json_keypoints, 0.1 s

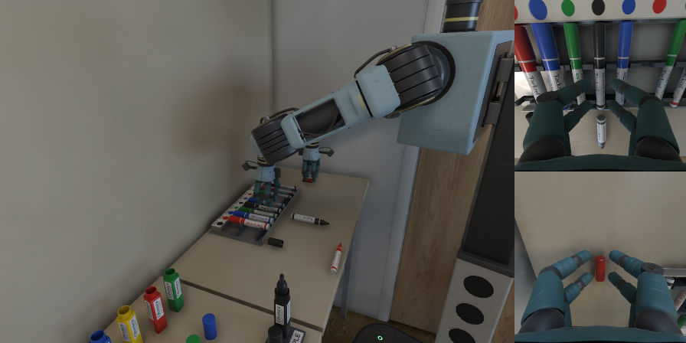R 535 -193 30, -1 0 -100, -34 94 0, 24, tips 19 -20 131, 19 20 131, -19 20 131, -19 -20 131. L 512 116 59, 0 0 -100, 26 -97 0, 26, tips 19 22 132, 19 -20 131, -19 -21 131, -19 20 131. Base. Camera -113 828 576, 63 -67 -40, -74 -67 -4
{"right": {"points": [535.3, -192.5, 150.2, 542.0, -213.2, 30.2, 527.1, -172.1, 30.3], "thumb": [18.8, -20.0, 131.0], "index": [18.6, 19.9, 130.7], "middle": [-18.6, 19.8, 131.3], "ring": [-18.6, -19.9, 130.7]}, "left": {"points": [512.6, 116.3, 179.4, 518.1, 94.2, 59.4, 506.2, 138.3, 59.4], "thumb": [18.5, 21.8, 131.9], "index": [18.6, -20.2, 130.9], "middle": [-18.6, -21.1, 131.2], "ring": [-18.6, 20.4, 131.5]}, "base": [0.0, 0.0, 0.000]}

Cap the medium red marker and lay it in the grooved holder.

{"right": {"points": [535.1, -191.9, 134.3, 540.8, -208.7, 14.3, 528.8, -175.3, 14.3], "thumb": [18.8, -15.0, 131.0], "index": [18.6, 16.3, 130.7], "middle": [-18.6, 13.8, 131.3], "ring": [-18.6, -16.3, 130.7]}, "left": {"points": [467.7, 127.6, 195.7, 477.0, 107.8, 75.6, 455.3, 146.7, 75.8], "thumb": [18.5, 20.5, 131.0], "index": [18.6, -21.0, 131.2], "middle": [-18.6, -20.1, 131.2], "ring": [-18.6, 19.8, 131.2]}}
